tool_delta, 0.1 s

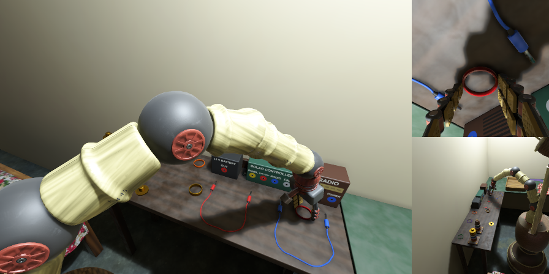R 366 602 446, 32 94 16, -45 0 90, 58. Camera 630, -1 53 85, 100 1 0

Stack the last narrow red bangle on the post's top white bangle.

R498510468500499498497
